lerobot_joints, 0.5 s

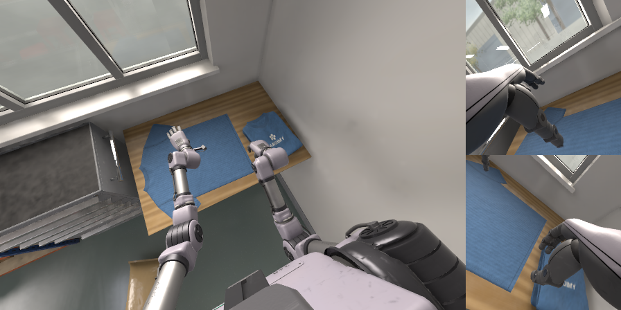R joints -9 -6 115 -5 -69 -1, 425 -247 241, 0 0 -100, 100 -3 0, 44, tips 15 17 125, 23 77 126, 5 77 125, -13 77 122, -34 77 109. L joints 26 -14 56 123 19 -127, 696 51 221, 54 1 -84, -83 -16 -54, 96, tips 15 12 123, 26 -105 124, 5 -106 125, -16 -106 122, -40 -102 103. Torso joints 683. Base. Camera 211 -24 990, 33 -16 -93, -43 -90 0
{"right_j1.pos": -8.9, "right_j2.pos": -6.1, "right_j3.pos": 114.8, "right_j4.pos": -5.5, "right_j5.pos": -68.6, "right_j6.pos": -1.1, "right_grip.pos": 46, "right_thumb_x.pos": 15.2, "right_thumb_y.pos": 17.2, "right_thumb_z.pos": 124.6, "right_index_x.pos": 23.1, "right_index_y.pos": 76.5, "right_index_z.pos": 125.6, "right_middle_x.pos": 5.0, "right_middle_y.pos": 76.6, "right_middle_z.pos": 125.1, "right_ring_x.pos": -13.4, "right_ring_y.pos": 76.6, "right_ring_z.pos": 121.8, "right_little_x.pos": -34.4, "right_little_y.pos": 77.4, "right_little_z.pos": 109.5, "left_j1.pos": 26.2, "left_j2.pos": -14.1, "left_j3.pos": 55.7, "left_j4.pos": 122.7, "left_j5.pos": 19.0, "left_j6.pos": -127.3, "left_grip.pos": 100, "left_thumb_x.pos": 15.0, "left_thumb_y.pos": 12.0, "left_thumb_z.pos": 123.1, "left_index_x.pos": 25.9, "left_index_y.pos": -105.5, "left_index_z.pos": 124.4, "left_middle_x.pos": 5.0, "left_middle_y.pos": -106.2, "left_middle_z.pos": 125.3, "left_ring_x.pos": -16.1, "left_ring_y.pos": -106.3, "left_ring_z.pos": 121.7, "left_little_x.pos": -39.7, "left_little_y.pos": -102.0, "left_little_z.pos": 103.2, "t1.pos": 682.6, "forward.pos": 0.0, "left.pos": 0.0, "turn_left.pos": 0.0}

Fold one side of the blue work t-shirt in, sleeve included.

{"right_j1.pos": -8.9, "right_j2.pos": -6.2, "right_j3.pos": 114.7, "right_j4.pos": -5.6, "right_j5.pos": -68.5, "right_j6.pos": -1.2, "right_grip.pos": 46, "right_thumb_x.pos": 15.3, "right_thumb_y.pos": 16.9, "right_thumb_z.pos": 124.6, "right_index_x.pos": 22.7, "right_index_y.pos": 76.6, "right_index_z.pos": 125.6, "right_middle_x.pos": 5.0, "right_middle_y.pos": 76.7, "right_middle_z.pos": 125.1, "right_ring_x.pos": -13.7, "right_ring_y.pos": 76.4, "right_ring_z.pos": 121.8, "right_little_x.pos": -34.0, "right_little_y.pos": 77.3, "right_little_z.pos": 109.4, "left_j1.pos": 10.0, "left_j2.pos": -8.8, "left_j3.pos": 76.7, "left_j4.pos": 86.0, "left_j5.pos": -11.0, "left_j6.pos": -89.8, "left_grip.pos": 100, "left_thumb_x.pos": 15.0, "left_thumb_y.pos": 12.0, "left_thumb_z.pos": 123.1, "left_index_x.pos": 25.9, "left_index_y.pos": -105.4, "left_index_z.pos": 124.4, "left_middle_x.pos": 5.0, "left_middle_y.pos": -106.2, "left_middle_z.pos": 125.3, "left_ring_x.pos": -16.1, "left_ring_y.pos": -106.3, "left_ring_z.pos": 121.7, "left_little_x.pos": -39.7, "left_little_y.pos": -102.0, "left_little_z.pos": 103.2, "t1.pos": 682.9, "forward.pos": 0.1, "left.pos": 0.1, "turn_left.pos": 0.0}
